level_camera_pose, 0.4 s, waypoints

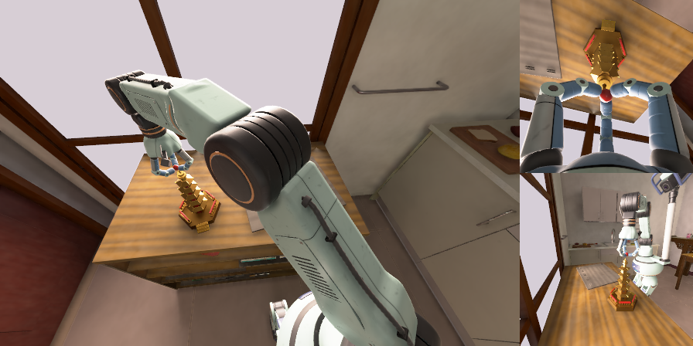R -271 426 374, 0 100 0, -100 0 7, 15, tips 0 -16 132, 13 8 132, -13 7 132. Base. Head -6 50. Camera 715, 0 77 64, 100 0 0
R432607343500600500400500507015t500500500i500500500m500500500 B500500500 E500500

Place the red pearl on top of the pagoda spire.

R432607344500600500400500507000t500503499i497498497m502499499
